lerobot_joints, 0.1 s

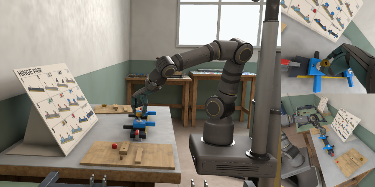R joints 45 -21 72 116 -13 51 65, 408 152 80, 0 1 -100, 87 -50 0, 13, tips 13 21 105, 13 54 106, 5 38 53. Torso joints 402. Base. Camera 336 1143 327, 7 -98 -17, -100 -7 2
{"j1.pos": 45.3, "j2.pos": -21.2, "j3.pos": 71.5, "j4.pos": 115.6, "j5.pos": -13.4, "j6.pos": 51.3, "j7.pos": 65.3, "grip.pos": 16, "thumb_x.pos": 13.1, "thumb_y.pos": 20.7, "thumb_z.pos": 104.5, "index_x.pos": 12.8, "index_y.pos": 54.3, "index_z.pos": 105.6, "middle_x.pos": 5.1, "middle_y.pos": 37.7, "middle_z.pos": 53.2, "t1.pos": 402.5, "forward.pos": 0.0, "left.pos": 0.0, "turn_left.pos": 0.0}

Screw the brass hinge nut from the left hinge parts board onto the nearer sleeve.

{"j1.pos": 46.1, "j2.pos": -21.2, "j3.pos": 72.6, "j4.pos": 116.6, "j5.pos": -13.7, "j6.pos": 50.0, "j7.pos": 66.1, "grip.pos": 0, "thumb_x.pos": 14.0, "thumb_y.pos": 33.3, "thumb_z.pos": 101.6, "index_x.pos": 14.5, "index_y.pos": 42.8, "index_z.pos": 102.3, "middle_x.pos": 5.1, "middle_y.pos": 37.7, "middle_z.pos": 53.1, "t1.pos": 402.5, "forward.pos": 0.0, "left.pos": 0.0, "turn_left.pos": 0.0}
